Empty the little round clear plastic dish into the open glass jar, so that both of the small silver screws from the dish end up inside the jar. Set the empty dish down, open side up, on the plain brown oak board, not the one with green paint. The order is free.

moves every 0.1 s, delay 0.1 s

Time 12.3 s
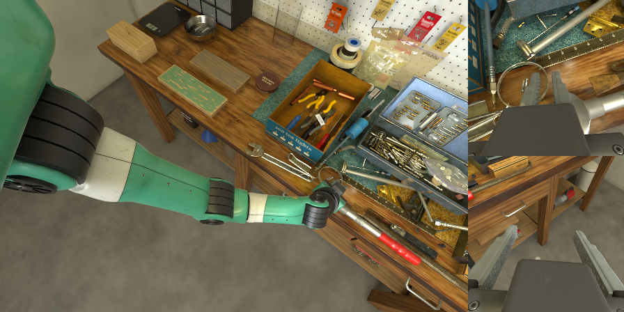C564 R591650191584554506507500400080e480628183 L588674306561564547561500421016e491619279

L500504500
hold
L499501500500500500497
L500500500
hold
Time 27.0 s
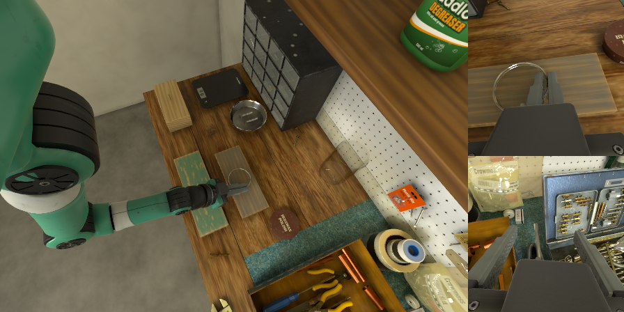C565 R588654190584554506507500400080e477632182 L509690307575558532537503407005e412627267

hold
hold
L500500500500500500514
hold
hold
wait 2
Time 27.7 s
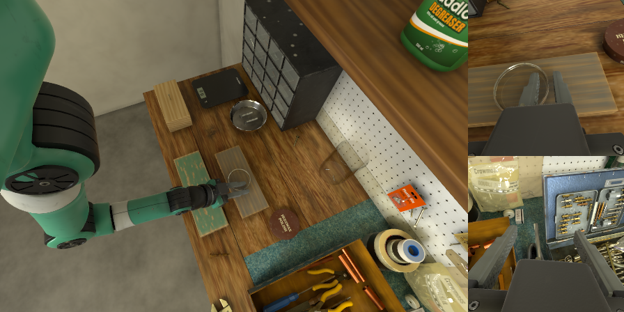C565 R588654190584554506507500400080e477632182 L509691307575558532538503407019e412627267

hold
L499496499
L498489499
L496478498500500500521
L493468497499499501500
L490461496498499502540
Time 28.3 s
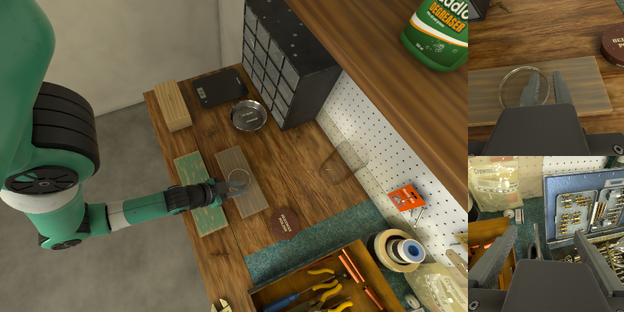C565 R588654190584554506507500400080e477632182 L508686307575558533538503407024e410626267

L488459495497499502536
L489463495497499502534
L492471496497499502500
L495482497
L498491499
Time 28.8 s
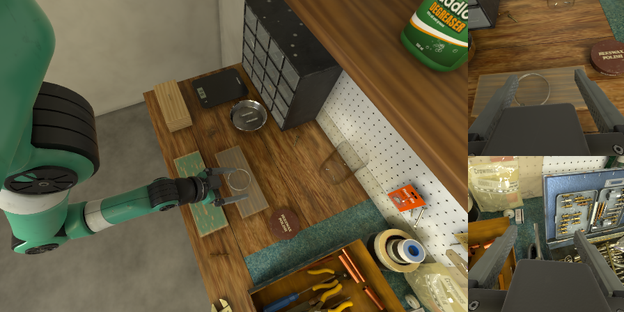C565 R588654190584554506507500400080e477632182 L503670305572562531539501408080e403621265

hold
hold
hold
hold
hold
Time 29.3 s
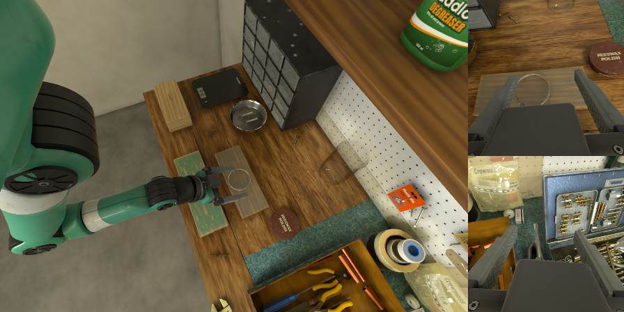C565 R588654190584554506507500400080e477632182 L503669304572562531539500408080e402620264

hold
hold
hold
hold
hold
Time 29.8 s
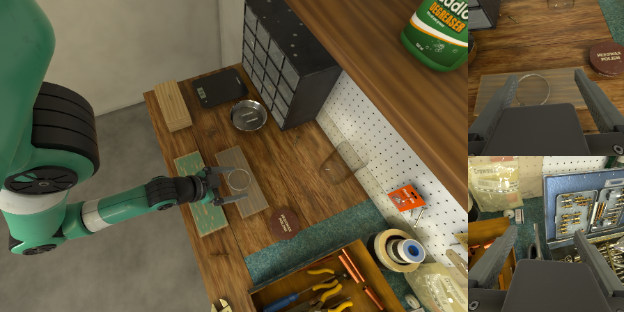C565 R588654190584554506507500400080e477632182 L503669304572562531539500408080e402620264

done
